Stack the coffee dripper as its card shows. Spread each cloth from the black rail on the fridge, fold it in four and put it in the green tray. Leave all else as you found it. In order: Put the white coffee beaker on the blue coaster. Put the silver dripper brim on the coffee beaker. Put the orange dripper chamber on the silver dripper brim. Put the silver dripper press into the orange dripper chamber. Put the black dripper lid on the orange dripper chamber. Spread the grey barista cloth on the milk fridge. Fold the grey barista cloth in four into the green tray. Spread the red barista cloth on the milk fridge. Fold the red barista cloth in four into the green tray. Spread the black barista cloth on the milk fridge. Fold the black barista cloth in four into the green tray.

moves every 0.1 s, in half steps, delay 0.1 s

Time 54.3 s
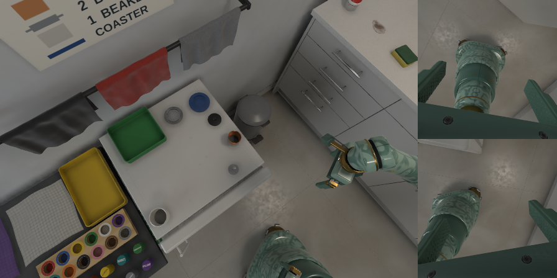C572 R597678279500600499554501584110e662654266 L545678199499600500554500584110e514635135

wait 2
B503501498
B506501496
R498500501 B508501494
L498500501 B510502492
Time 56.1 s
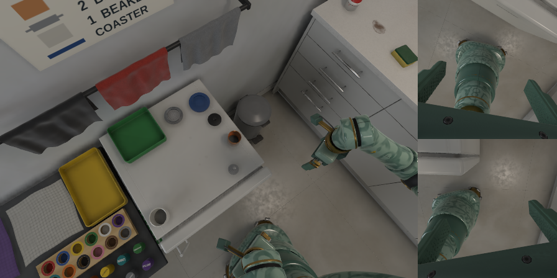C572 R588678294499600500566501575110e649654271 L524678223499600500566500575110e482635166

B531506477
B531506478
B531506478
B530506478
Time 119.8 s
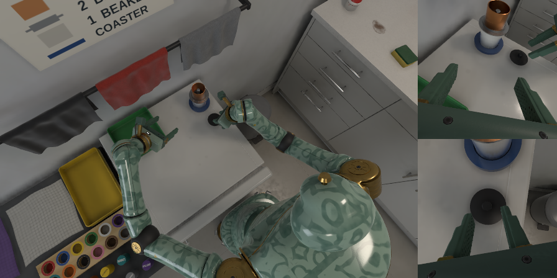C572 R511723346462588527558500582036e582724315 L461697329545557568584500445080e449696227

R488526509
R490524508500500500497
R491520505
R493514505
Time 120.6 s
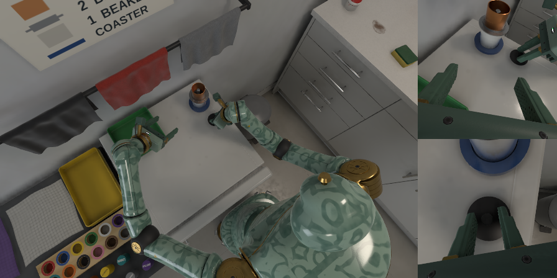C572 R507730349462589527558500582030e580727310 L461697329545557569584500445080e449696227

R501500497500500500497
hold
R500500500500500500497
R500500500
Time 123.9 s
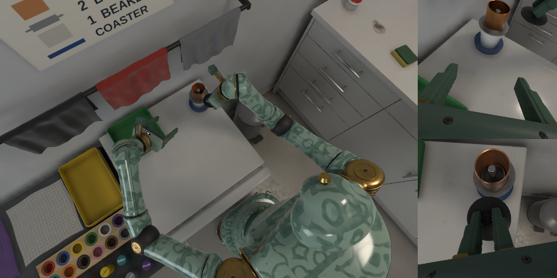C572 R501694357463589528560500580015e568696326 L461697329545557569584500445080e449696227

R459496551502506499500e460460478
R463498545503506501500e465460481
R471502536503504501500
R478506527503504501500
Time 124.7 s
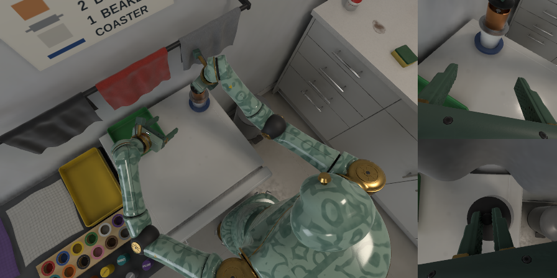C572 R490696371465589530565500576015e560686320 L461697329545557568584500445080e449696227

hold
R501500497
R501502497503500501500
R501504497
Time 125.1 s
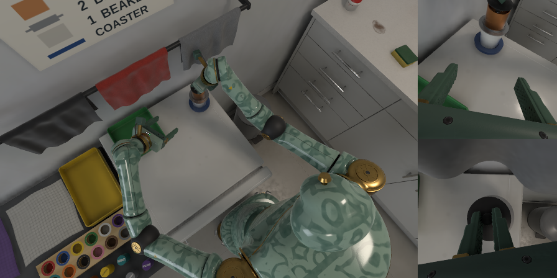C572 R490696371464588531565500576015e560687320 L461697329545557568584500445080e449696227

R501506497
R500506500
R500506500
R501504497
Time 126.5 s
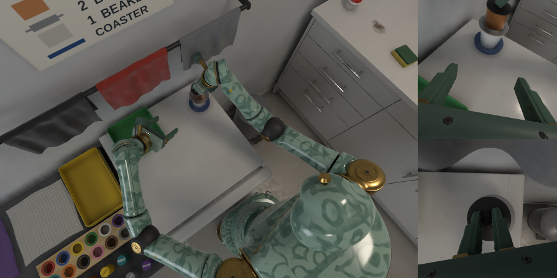C572 R490698371464588531565500576033e560689319 L461697329545557568584500445080e449696227

hold
hold
hold
R504490494 L504494501502498499500
R507482491 L510488503505494496500
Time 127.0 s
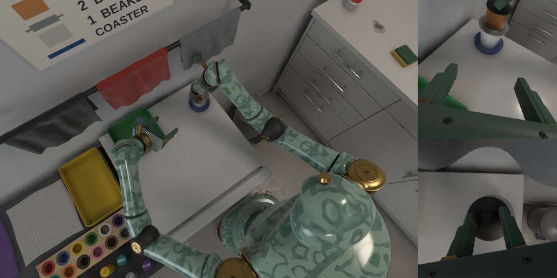C572 R490698371464588531565500576033e560689320 L461697329545557569584500446080e449696227

R513470489 L514480503511490494500
R518460485 L519472506514488493500
R524456483e516492522 L522468509516486492500
R530454483501502502500e523494528 L522464509518484491500
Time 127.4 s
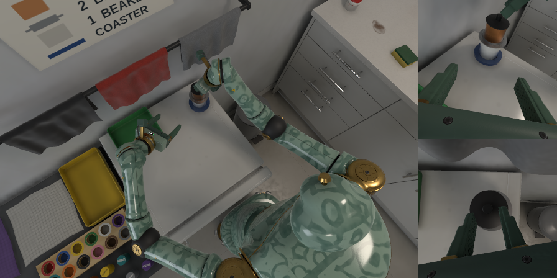C572 R494690367464588531565499576033e562688322 L465691331541547578589500454080e449699224

R539462486501502504500e530504530 L524462508520484491500
R546472487504502505500e536514529 L525462510520484491497
R552484490505504507500e545524530 L521462516521484492500
R556490490507506508500 L518464521523486492500
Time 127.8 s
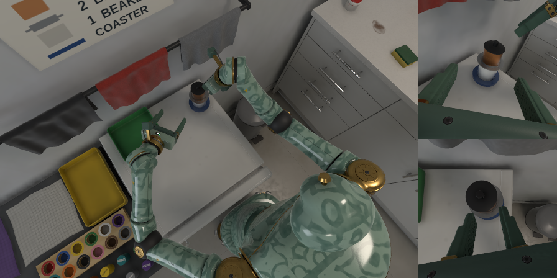C572 R503684365461585535567500575033e570692329 L470683334533532589594501465077e451703223

R559492491507506508500 L517464528523486492497
R557492492507504508500 L513466529521486494500
R555492493505504507500 L512466528521488494497
R549492493505504507500 L511470526519488495500
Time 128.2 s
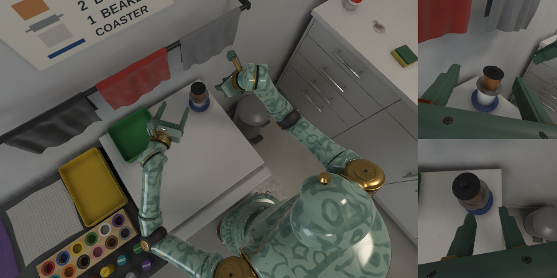C572 R516682363457580541569500572033e582697335 L473676340525515596597501475071e455708228

R540494494504504505500 L508476521516490496497
R535496496503504503500 L506478517511492496500
R526496497503502503500 L505484513509492497497
R518496498 L503488509508494497500
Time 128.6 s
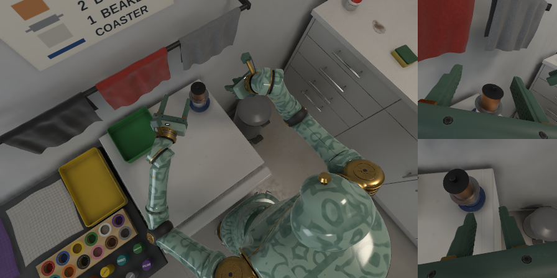C572 R523681362455577545571500570033e588700337 L474671344519505598598500481065e459711232

L501494504504498499497
R502498499500500500500
L501500497500500500497
hold
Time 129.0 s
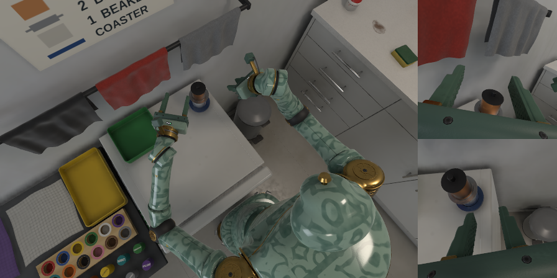C572 R524681362455577545571500570033e589700338 L474670345518504598598500482059e459712233

L501498497500500500497
hold
L500498500500500500497
hold
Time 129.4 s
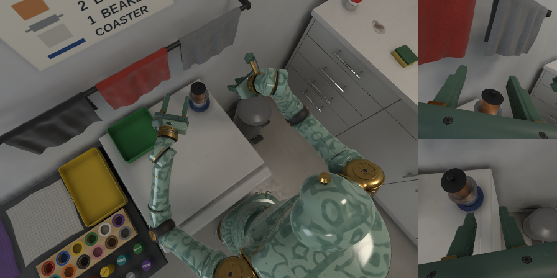C572 R524681362455577545571500570033e589700338 L474670345518504598598500482053e459712233

R503498501502500499500 L502500499500500500497
R506496506508500497500
R511494517516500492500 L501498497500500500497
R517490530524498485500
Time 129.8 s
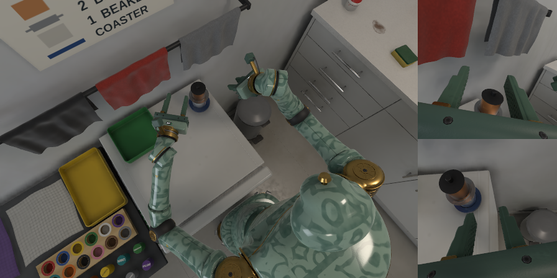C572 R525681364457575550571494570033e590699338 L474670345518504598598500482047e459712233

R525486540532498478500 L500498500501500502497
R532480548539498473500
R539472556547498466500e524486515 L502500499500500500497
R548462561552498456500e527484516
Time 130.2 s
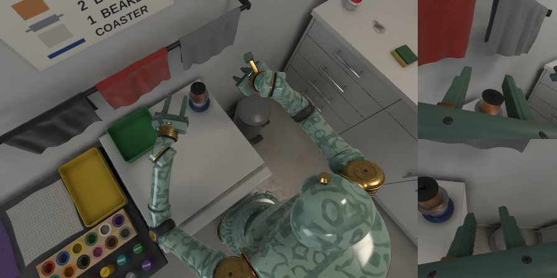C572 R532676375471564571565459564033e595696341 L474670345518504598598500482041e459712233

R557454562557500445500e533480516 L499498498500500500497
R566440563562502435500e540478517
R572428557563506426500e544476516 L502498499500500500496
R577418549564512417500e550474516 L502500499
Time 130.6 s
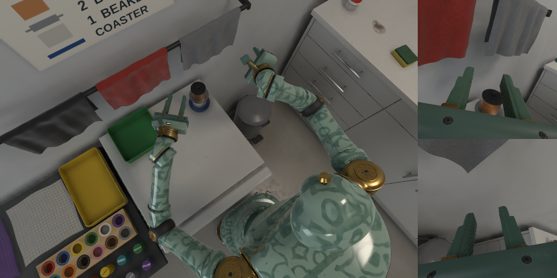C572 R546664389497534594532411533033e604691345 L474670345518504598598500482034e459712233

R581406536564518407500
R582400521560528397500
R580396505560540389500
R577398489558554383500e574476505
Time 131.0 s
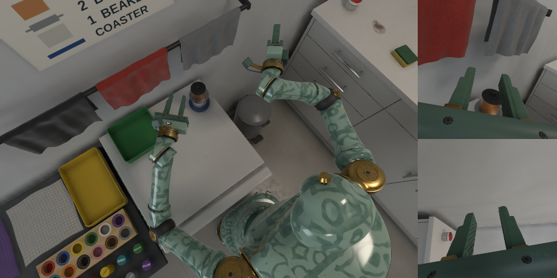C572 R564643395522478595458410489033e617685348 L474670345518504598598500482034e459712233

R576406475557570375500e589478498
R574424463553586372500e604492488
R569452460549594378500e614506475
R556484471543590391500e614520463
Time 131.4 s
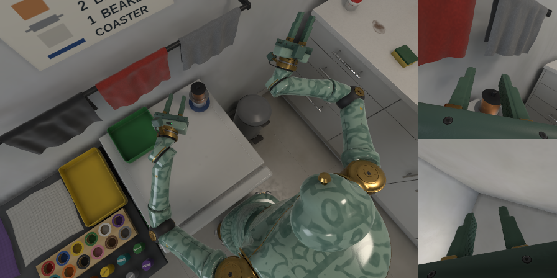C572 R580626388520421558402486515033e639683345 L474671345518504598598500482034e459712233

R544508486537578402500e610524451
R532524499530568408500e604512447
R522538507525562406500e600500440
R514548514522556407500e589486440
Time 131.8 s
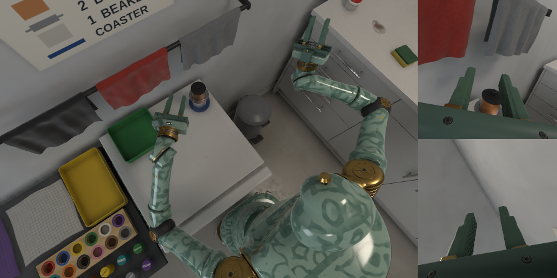C572 R587631387480409535437540567033e662686334 L474671345518504598598500482034e459712233

R511554519520552408500e579468442
R511556526519546417500e563456450
R515550531516538426500e548448457
R520540531512530438500
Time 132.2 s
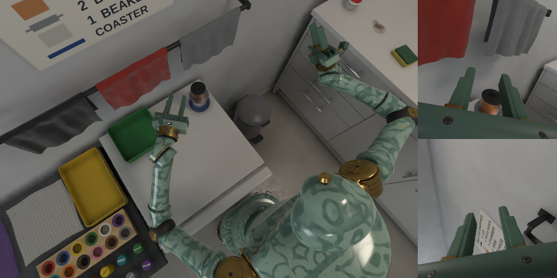C572 R590643393439430538497550587033e677677323 L474670345518504598598500482034e459712233

R518530525511522449500
R513522523511518455500e512442485 Le499500498
R503518520509514461500e502440493
R487516517509510461500e492438501
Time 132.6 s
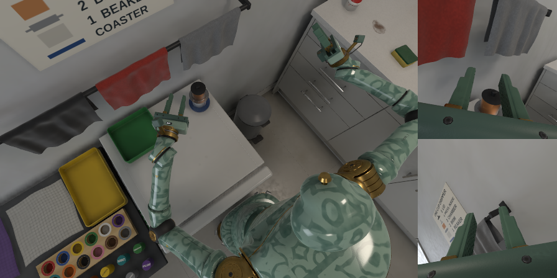C572 R592649398424451543526538589033e680664319 L474670345518504598598500482034e459712233

R478514515510506464500e484444508
R467518514509502465500e479450512
R459520511509498467500e473458518
R451522505510496469500e469460520
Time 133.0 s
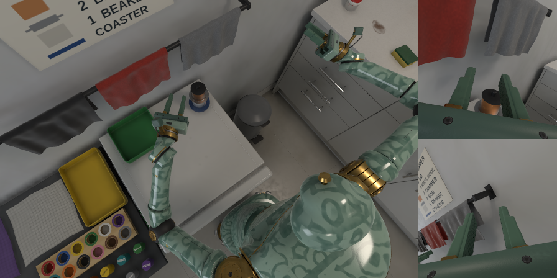C572 R585653401414470541536522591033e675653322 L474670345518504598598500482034e459712233

R446526503507496472500e464464524
R443526502506494475500e464472524
R442530498506492476500e461480527
R440532494505492479500e462482524
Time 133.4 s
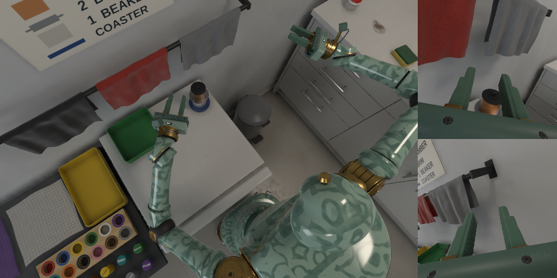C572 R572659402408485536534509593033e666647328 L474670345518504598598500482034e459712233

R442532491504492482500e464490524
R445532490503492484500e466496523
R452532490502492487500e466498523
R455530489502492489500e471500519
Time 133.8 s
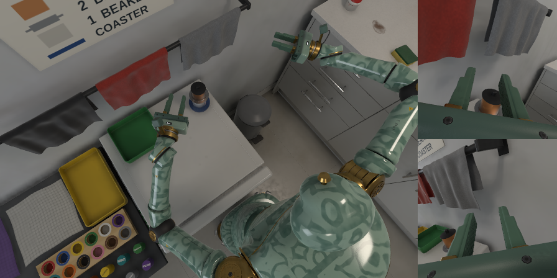C572 R558667399404497528528502596033e658646333 L474670345518504598598500482034e459712233

R460526489500492489500e476502515
R467522491499494492500
R473518491501496496500
R479512490501496496500
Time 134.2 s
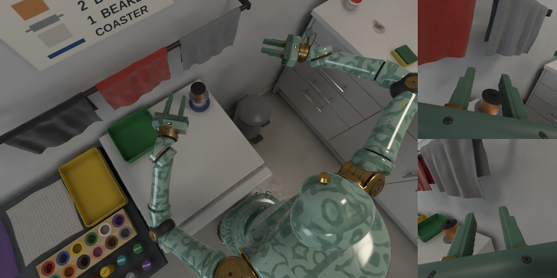C572 R551672398403502525525501597033e653646336 L474670345518504598598500482034e459712233

R487510494
R495504498
hold
R499498498
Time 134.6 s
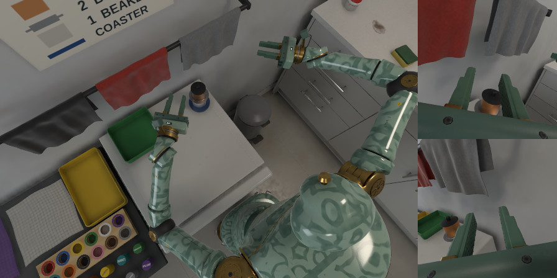C572 R550673397403503524524500597033e652646337 L474670345518504598598500482034e459712233

hold
hold
R504500501
R526496514502506499500
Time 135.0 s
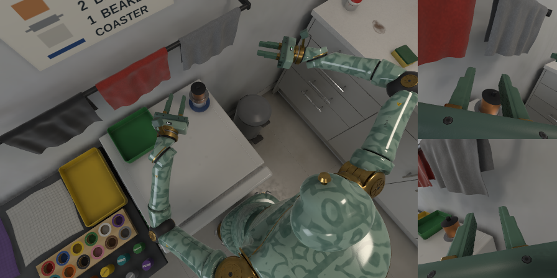C572 R550673397403503524524500597033e652646337 L474670345518504598598500482034e459712233

R571490542504516499500
R617488564504528499500
R640494570500534500500
R630504559498530501500e559530468
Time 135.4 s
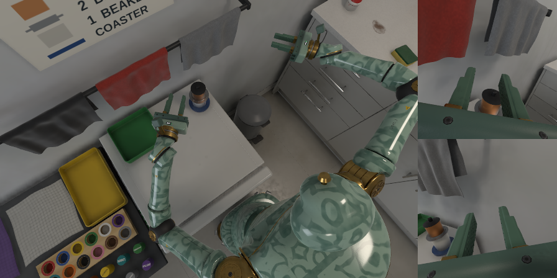C572 R572672410409504541541499591033e663648331 L474670345518504598598500482034e459712233

R593508539498522501500
R547506519498512501500
hold
hold
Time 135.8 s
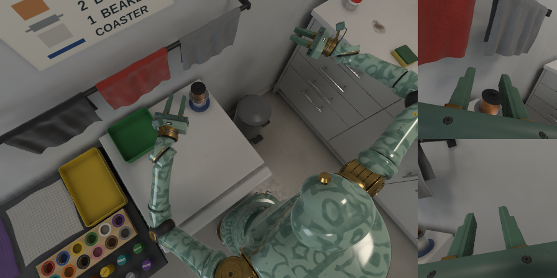C572 R585673415414504550550500586033e669652328 L474670345518504598598500482034e459712233

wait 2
Re498496501
Re490480502
R499498498e480462503
Re472454504
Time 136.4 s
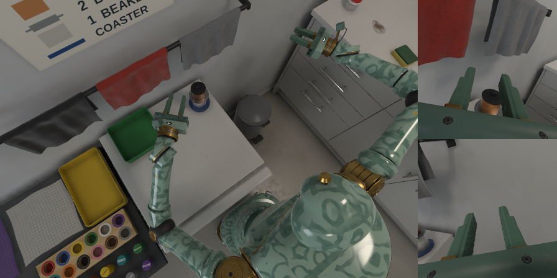C572 R585673415414504550550500586033e666648328 L474670345518504598598500482034e459712233

Re472458504
R510496503501504502500e487478500
R520492508503510503500
R533490514503514503500
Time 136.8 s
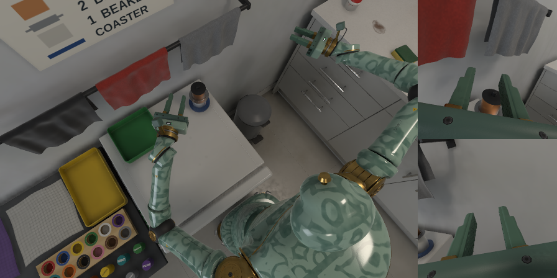C572 R586673416415503552552500585033e664643328 L474670345518504598598500482034e459712233

R542484521503518503500
R552484526504524505500
R560488525502528506500
R562496524500530506500e539546479
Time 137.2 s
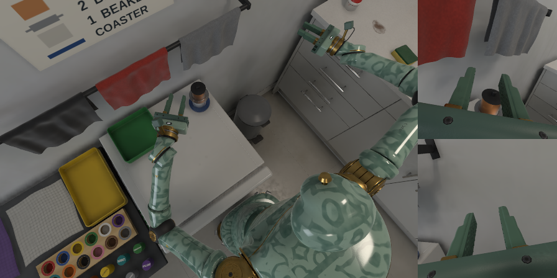C572 R596670421424499565565500576033e671648324 L474670345518504598598500482034e459712233

R552504521496528506500e534554483
R531518514487522505500e529562487
R506528504482516504500e508526499
R471530491482504502500
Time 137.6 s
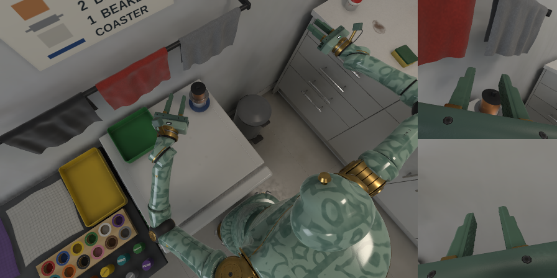C572 R605673425438501578578507562033e677658322 L474670345518504598598500482034e459712233

R440524481483494500500
R427514474487486498500
R423506469493478498500
R424498468502474499500
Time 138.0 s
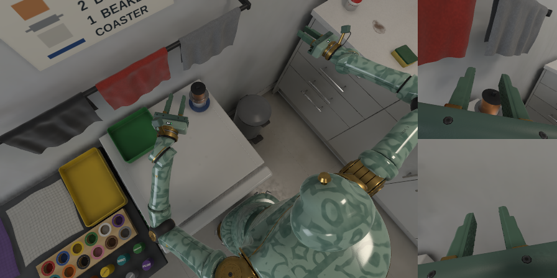C572 R592677421433510573574514566033e671653326 L474670345518504598598500482034e459712233

R429494468507474502500
R428490465509472501500e471486521
R424490462509472501500
R425492463509470501500
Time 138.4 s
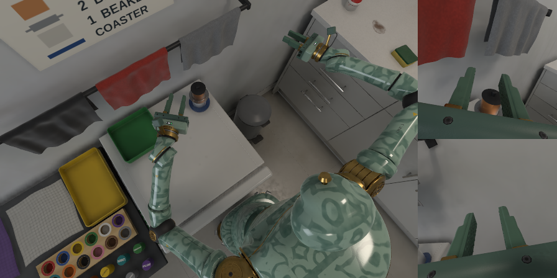C572 R575676413419506559559510580033e665652331 L474670345518504598598500482034e459712233

R428492465509470501500
R429494464509472501500
R435494466507474502500
R442494470507476502500
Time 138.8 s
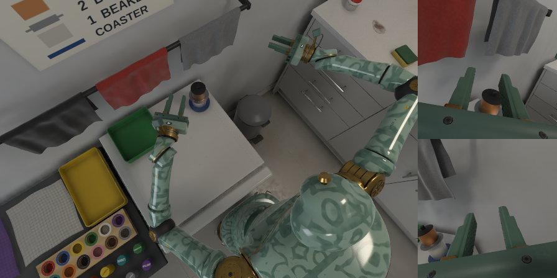C572 R559675406409503540540505591033e655646336 L474670345518504598598500482034e459712233

R450494474507480502500
R460496478505484502500
R468494482504486501500
R476496485504488501500
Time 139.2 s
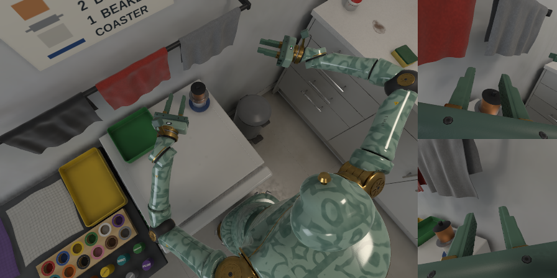C572 R548674400403500525525501597033e647645339 L474670345518504598598500482034e459712233

R484498491503492501500
R492498496
hold
hold
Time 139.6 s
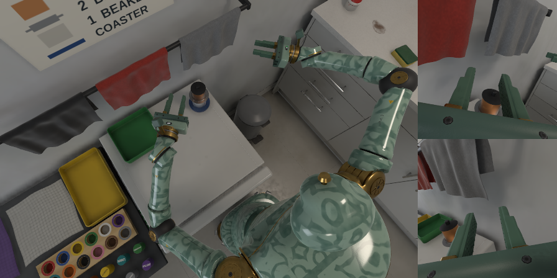C572 R546674399402499522522500598033e645645340 L474670345518504598598500482034e459712233

R506496500502502499500
R528490511505510496500
R552482521508518493500
R563480526510520492500
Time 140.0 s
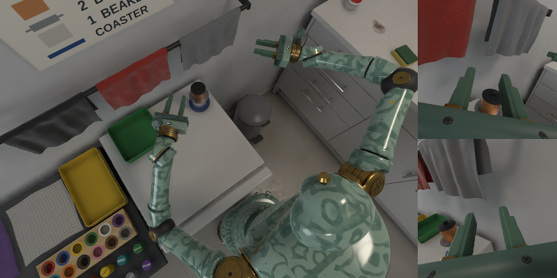C572 R550672401404501527527497596033e650644337 L474671345518504598598500482034e459712233

R560484525511520494500
R557488522509520495500
R557490517506520494500
R557488516506518494500
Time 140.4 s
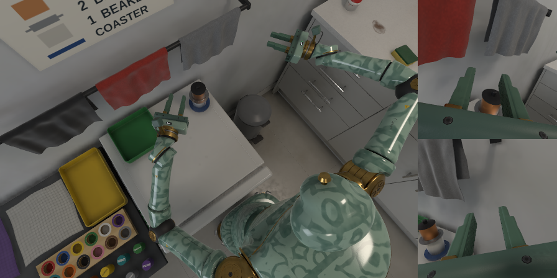C572 R563669406409503542541489591033e660646332 L474671345518504598598500482034e459712233

R554492514505518496500
R548496510505516496500
R546498509504516494500
R543498506502516495500
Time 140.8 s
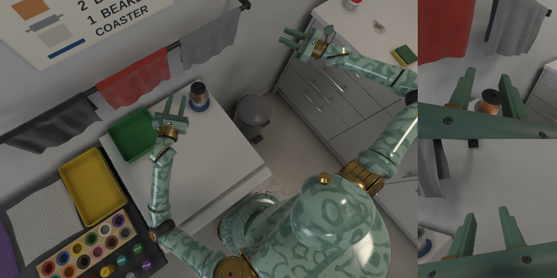C572 R574668409415504553552483584033e669651327 L474670345518504598598500482034e459712233

R539500503501514497500
R534502500501514497500
R530504500501512497500
R527504499501510497500
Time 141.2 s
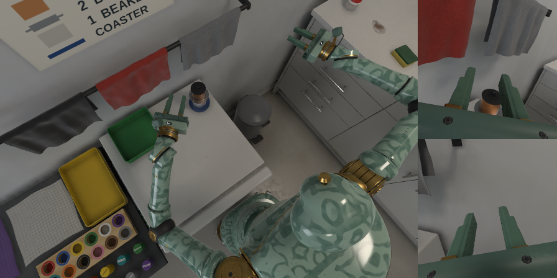C572 R583669410423506563561481577033e676660323 L474670345518504598598500482034e459712233

R522504496501510496500
R516506492501510496500
R512506491499508498500
R510504492499508498500
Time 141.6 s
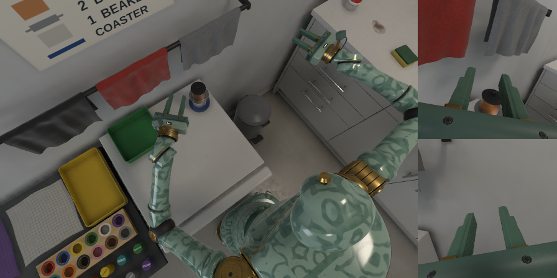C572 R587670409427508568566479572033e679670321 L474670345518504598598500482034e459712233

R505504490501506497500e505528496
R500504489501506497500e501514497
R497504486e502506499
R493500486501504497500e499504498
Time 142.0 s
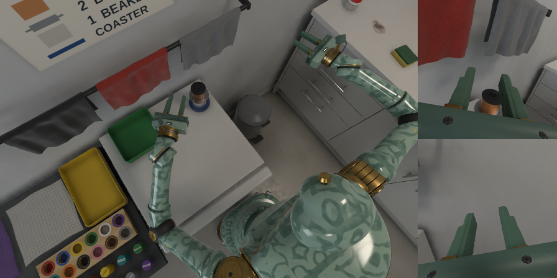C572 R587671407430509571568478569033e680675320 L474670345518504598598500482034e459712233

R488500485e498502501
R483494483501500497500e499494503
R481494482501500497500
R478494480503500497500
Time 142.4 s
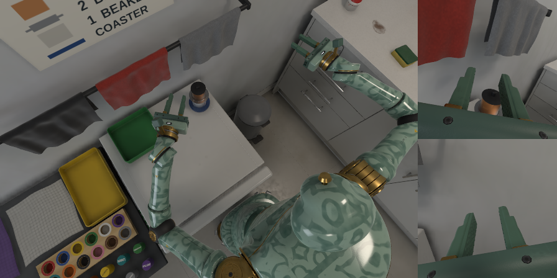C572 R584671404431510572569476569033e679674320 L474671345518504598598500482034e459712233

R478490480503500497500
R484492487
hold
hold
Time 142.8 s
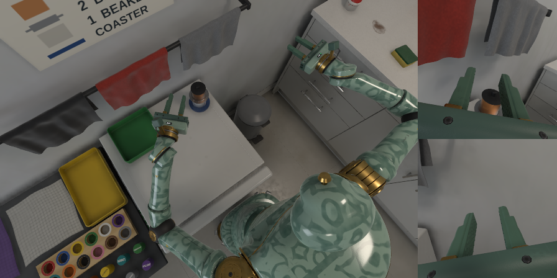C572 R580670400432510572568474568033e679669321 L474670345518504598598500482034e459712233

hold
hold
hold
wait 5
Re500510500
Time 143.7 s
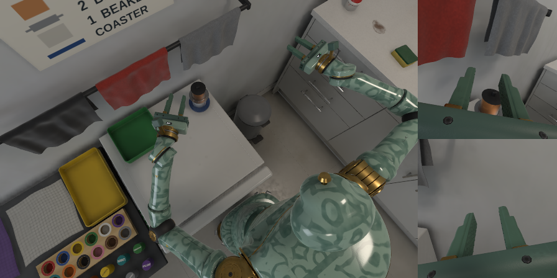C572 R580670401432510572568474568033e679669321 L474670345518504598598500482034e459712233

hold
hold
hold
hold
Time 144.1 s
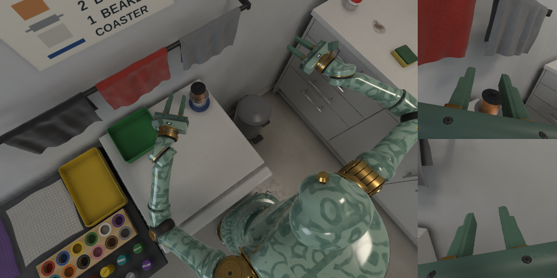C572 R580670400432510572568474568033e679670321 L474670345518504598598500482034e459712233

hold
hold
R520500514499506503508
R539504526497514503500
R543508529495516504500
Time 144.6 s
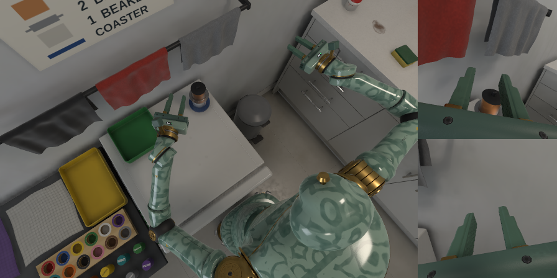C572 R583670403434510574571475566041e679674321 L474670345518504598598500482034e459712233

R537508527494514502500
R532512523494512502500
R526516520492510503500
R522518520492508503500
